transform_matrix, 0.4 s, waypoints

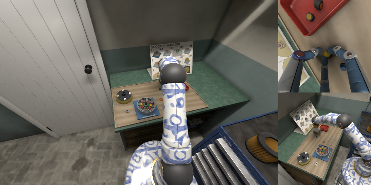R 652 -180 32, 19 -28 -94, -54 77 -34, 18, tips 0 -16 147, 15 8 147, -15 9 147. Base. Head -8 47. Camera 19 140 645, 68 -10 -73, -14 -99 0
matrix: -0.818 -0.543 0.192 0.652 -0.576 0.767 -0.284 -0.180 0.006 -0.343 -0.939 0.032; gripper: 0.018; thumb: 0.000 -0.016 0.147; index: 0.015 0.008 0.147; middle: -0.015 0.009 0.147
base: 0.000 0.000 0.000
head: -0.143 0.814

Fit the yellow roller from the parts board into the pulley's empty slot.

matrix: -0.818 -0.542 0.193 0.652 -0.576 0.767 -0.284 -0.180 0.006 -0.343 -0.939 0.034; gripper: 0.009; thumb: 0.000 -0.008 0.147; index: 0.013 0.008 0.147; middle: -0.013 0.008 0.147
head: -0.144 0.814
